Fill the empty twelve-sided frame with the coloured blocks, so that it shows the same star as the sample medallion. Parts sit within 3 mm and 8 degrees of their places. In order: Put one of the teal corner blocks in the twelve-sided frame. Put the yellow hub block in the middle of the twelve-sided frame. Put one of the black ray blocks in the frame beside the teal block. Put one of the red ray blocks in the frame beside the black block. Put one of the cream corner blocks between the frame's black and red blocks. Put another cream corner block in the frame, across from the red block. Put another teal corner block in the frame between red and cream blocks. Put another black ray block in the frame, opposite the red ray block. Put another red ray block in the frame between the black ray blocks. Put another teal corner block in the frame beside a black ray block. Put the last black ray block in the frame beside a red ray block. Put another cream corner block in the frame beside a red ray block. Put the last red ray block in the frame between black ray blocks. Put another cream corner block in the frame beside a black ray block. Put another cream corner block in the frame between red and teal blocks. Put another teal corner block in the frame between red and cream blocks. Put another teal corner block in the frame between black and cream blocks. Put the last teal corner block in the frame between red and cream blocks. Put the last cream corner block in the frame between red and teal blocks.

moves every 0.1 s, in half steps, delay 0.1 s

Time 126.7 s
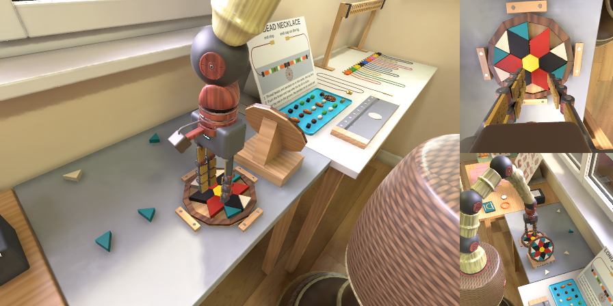C540 R494596334500600500572500430041e548437321

R504496601500494500500
R503498605500494500500
R504498608502494501500
R504498610502494501500
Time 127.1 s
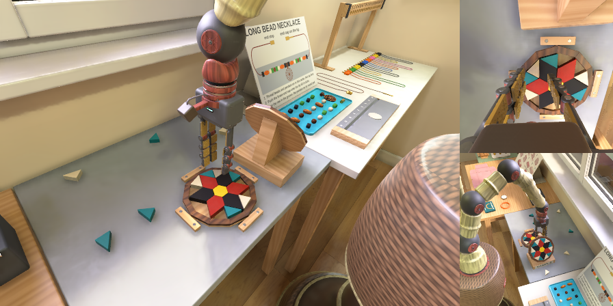C540 R495595355500600499575499433041e549438333

R506500608503494499500
R504500608503494499500
R506498608502492501500
R509498605502492501500
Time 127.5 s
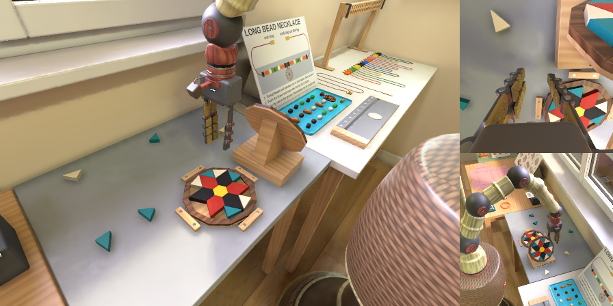C540 R495595379500600499578499437041e549443345

R516498593
R520498575502496501500
R518496551504496501500
R513496530
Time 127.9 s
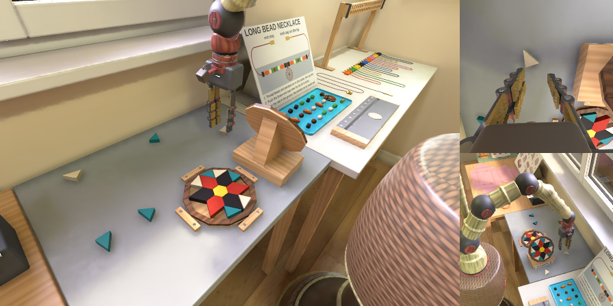C540 R497596399500600499580499440042e551447356

R508496513503498499500
R503496503
hold
hold
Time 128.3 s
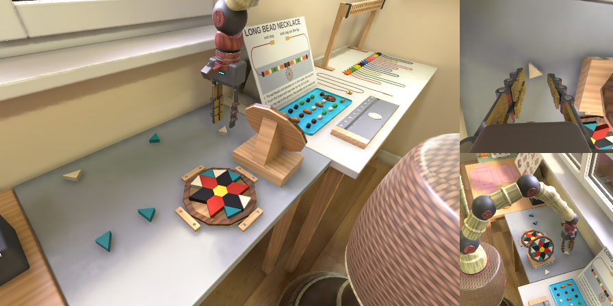C540 R499596404500600500581500442041e552448358

R503508499
R503520499
R503528499
R500528500
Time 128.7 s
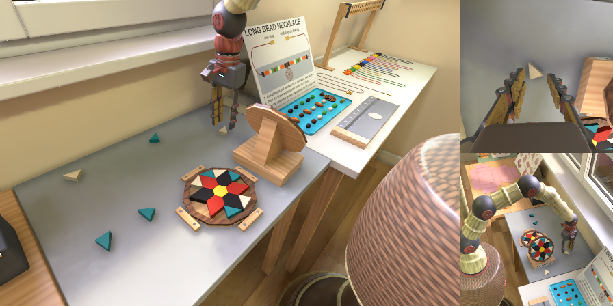C540 R499598404500600500581500442041e551449359

R502522501
R503512499
R503504497
hold
